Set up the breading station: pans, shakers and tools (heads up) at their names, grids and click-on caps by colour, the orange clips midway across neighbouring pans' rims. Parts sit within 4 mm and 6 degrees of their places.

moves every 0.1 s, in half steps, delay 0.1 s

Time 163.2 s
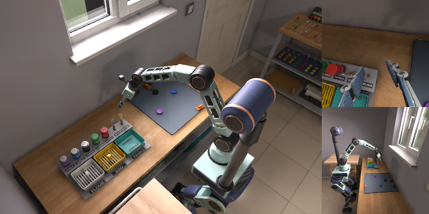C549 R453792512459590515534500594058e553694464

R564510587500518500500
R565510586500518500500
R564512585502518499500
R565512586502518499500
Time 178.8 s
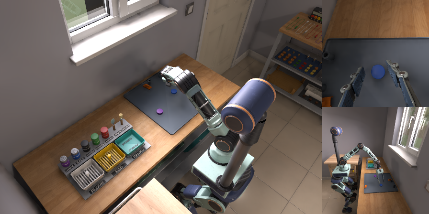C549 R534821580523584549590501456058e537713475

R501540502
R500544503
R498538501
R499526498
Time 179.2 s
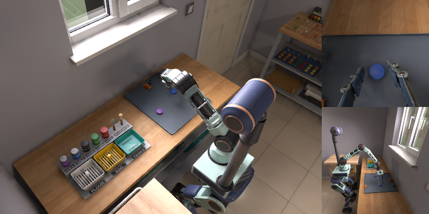C549 R534827580523584548590501456058e534717477

R500512500
R500504500
hold
R499500498500500500460
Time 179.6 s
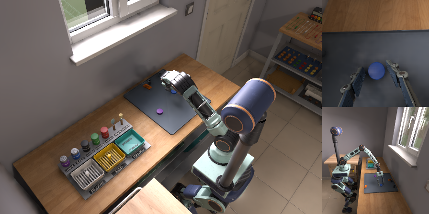C549 R534832581523584549590501456058e533719478

R500500500500500500460
R500500500500500500460
R500500500500500500460
R500500500500500500490
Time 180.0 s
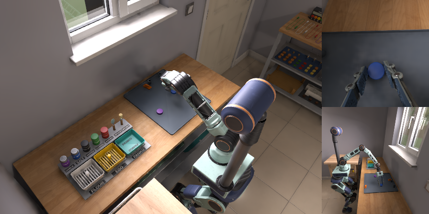C549 R534832580522584549590501456043e533719478

R500500500500500500490
R500500500500500500490
hold
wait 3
R502484499
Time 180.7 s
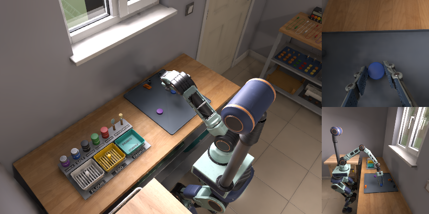C549 R534832580522584549590501456043e533719478

R500466497
R490446488
R477436475500498500500
R457432457500494500500
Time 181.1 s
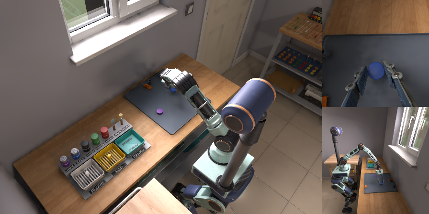C549 R532824579522584549590502456043e535715475

R445438442499490498500
R434448432500484497500
R429458429500478497500
R426464426500474500500
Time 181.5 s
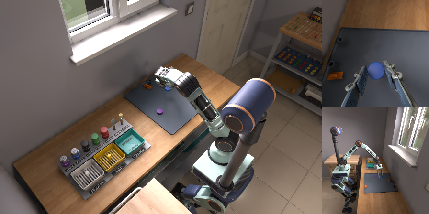C549 R520811566518584551594501466043e537706463

R428470427500472500500
R428474427498470501500
R425478427499470498500
R424480426499470498500
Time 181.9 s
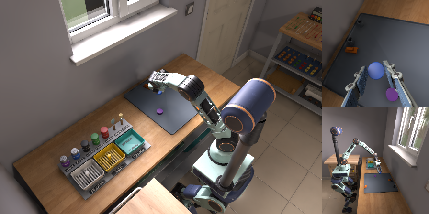C549 R504804550506584554599501487043e540699451

R424482423499470498500
R425482424498470501500
R424480426498470501500
R422480424500470500500
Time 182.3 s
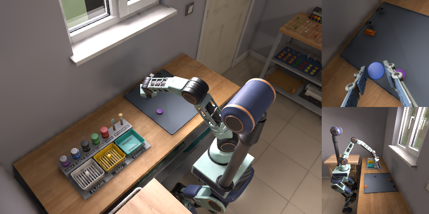C549 R487800533494584553600501509043e543695443

R425480424500470500500
R422480424500470500500
R424480426500470500500
R422482424498470501500
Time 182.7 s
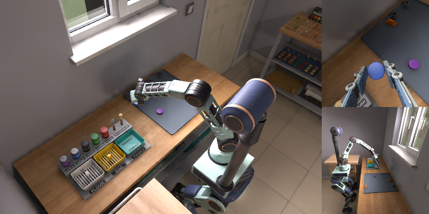C549 R470796516483584551595500531043e545693437

R425480424498470501500
R425480424500470500500
R422478424500470500500
R423480426500470500500
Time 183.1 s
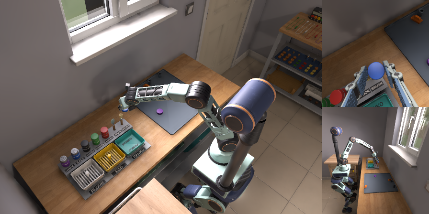C549 R454791499472584546586500552043e546693435

R425480424498468501500
R424482423498470501500
R424480426498470501500
R422480424500470500500
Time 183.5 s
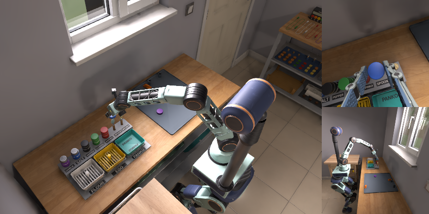C549 R437787483463585538572500570043e543695434

R426480426500470500500
R423480421498468501500
R425482424498470501500
R424488426500470503500
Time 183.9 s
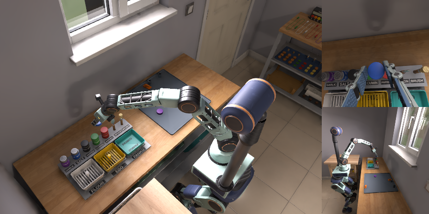C549 R420783466455585529554500584043e537699434

R422494424500470503500
R424506423498472501500
R424518423500474500500
R430540431500480503500
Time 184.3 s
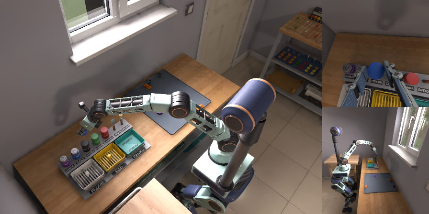C549 R404783449451585518535500594043e527708434

R439558441500486503500
R457570457500492503500
R474572475
R490556490
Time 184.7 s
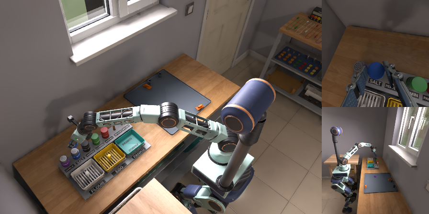C549 R392796438449585514526500596043e516722431

R497540497
R500522500
hold
hold
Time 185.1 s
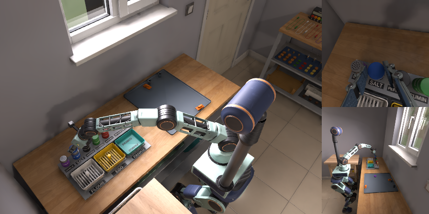C549 R392803437448584514526500596043e514726430

hold
hold
R499504498497498497500
R499510498498498494500
R498516501
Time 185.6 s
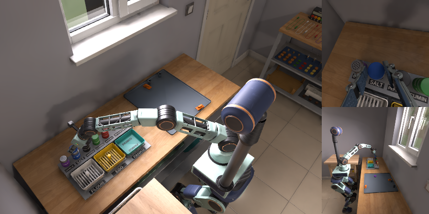C549 R392803437449585513526501597043e514727430

R500518500499500498500
R500516500
R500520500
R500526500
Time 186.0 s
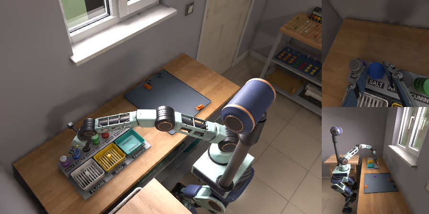C549 R391807437450586512525501597043e513729431

R500532500
R502534499
R502544499
R500544500
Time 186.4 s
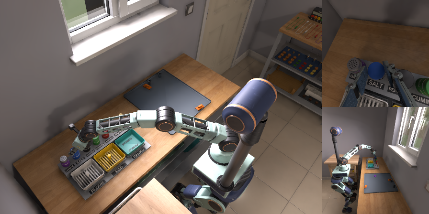C549 R391809437449585512526501597043e512730431

R500542500
R500528500
R500514500
R500500500
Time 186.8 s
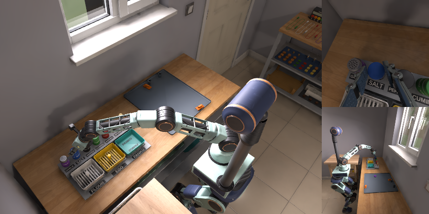C549 R391809437448585512526501597043e513730431

R500488500
R500484500
hold
hold
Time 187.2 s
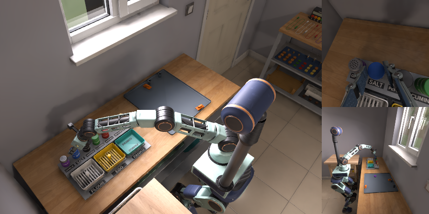C549 R391807437450586512525501597043e512730431

hold
R500506500
R500514500
hold
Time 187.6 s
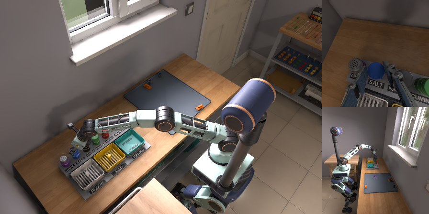C549 R391808437450586512526501597043e512730431

R500504500500500500510
hold
hold
hold
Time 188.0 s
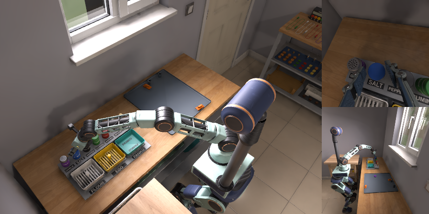C549 R391809437450586512526501597053e512730431

hold
hold
hold
R500496500
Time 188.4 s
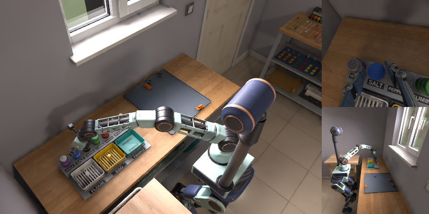C549 R391809437450586512526501597053e512730431

R500484500
R501468502
R508446506
R517432514
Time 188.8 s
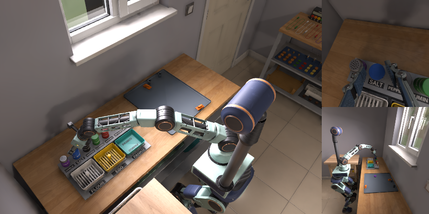C549 R392805437451586512526501597053e513729431

R539430532500504500500
R561444549501512502500
R574460558501522502500
R576476562501530502500
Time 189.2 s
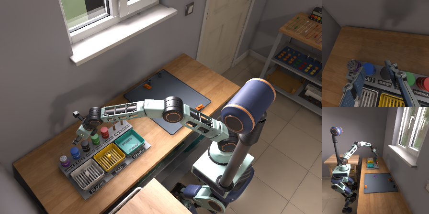C549 R401791445450585516531501595053e521716433

R578488563503534503500
R576494562503536503500
R574498561504536502500
R575500563504538502505
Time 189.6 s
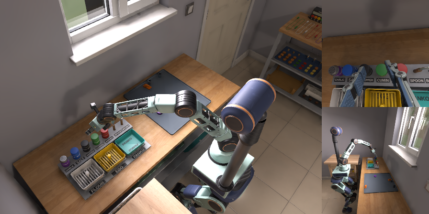C549 R418788459453584529554502584053e533702430

R576502562504538502500
R575504560504536502500
R574506561504536502500
R575508563506538501500
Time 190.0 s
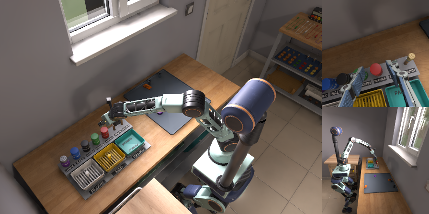C549 R435789472461582542575501566058e541697426

R575506560506538501500
R576506562506538501500
R576504562506536501500
R576506562506536501500
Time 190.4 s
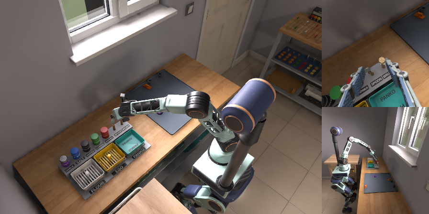C549 R451790486473580554590501543058e544695422

R577506559506536501500
R575506560506536501500
R575506560504536499500
R578506560504538499500
